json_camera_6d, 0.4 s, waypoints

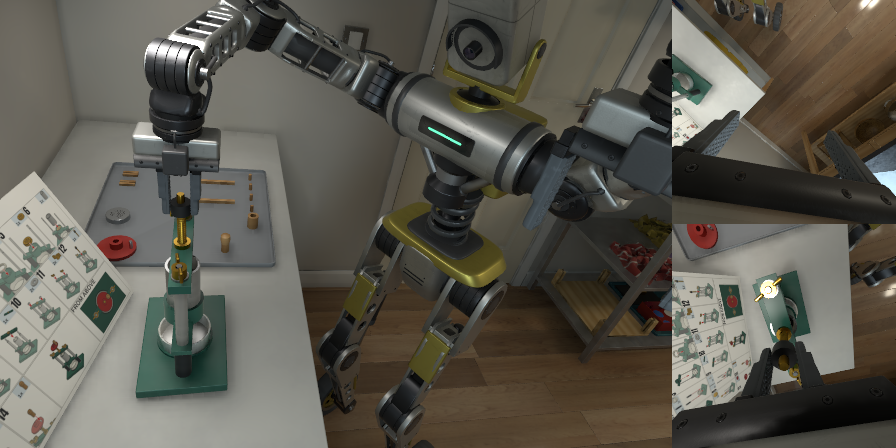R -235 -29 692, -16 80 57, 97 4 22, 29. L 225 23 388, -17 80 57, 67 52 -53, 110. Base. Camera 739, 17 -80 -57
{"right": {"position": [-0.235, -0.029, 0.692], "rotation": [-0.154, -0.595, 0.788, 0.974, 0.040, 0.221], "gripper": 0.029}, "left": {"position": [0.225, 0.023, 0.388], "rotation": [0.721, -0.299, 0.626, 0.673, 0.517, -0.528], "gripper": 0.110}, "base": [0.000, 0.000, 0.000]}

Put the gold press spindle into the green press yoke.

{"right": {"position": [-0.235, -0.029, 0.693], "rotation": [-0.163, -0.596, 0.787, 0.973, 0.035, 0.228], "gripper": 0.044}, "left": {"position": [0.224, 0.023, 0.389], "rotation": [0.720, -0.299, 0.626, 0.673, 0.517, -0.528], "gripper": 0.110}, "base": [0.000, 0.000, 0.000]}
